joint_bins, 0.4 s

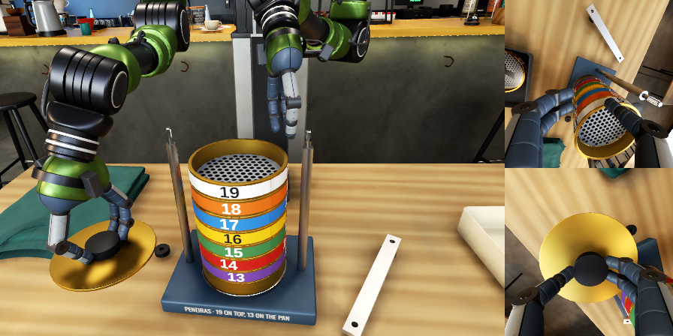R joints -4 27 65 -17 -59 -150, 677 -200 156, -6 3 -100, -93 37 7, 40, tips 0 -27 144, 12 30 146, -12 29 146. L joints -31 -1 118 -36 -79 -139, 498 68 278, 20 6 -98, 94 26 21, 44, tips 0 31 145, 12 -30 146, -12 -30 147. Torso joints 791. Base. Camera 1022 82 485, -87 -12 -48, -12 99 -3

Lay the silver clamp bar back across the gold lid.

112 148 156 137 79 111 50 128 128 128 128 128 128 128 128 128 166 136 85 129 125 161 90 128 128 128 128 128 128 128 128 128 128 128 128 128
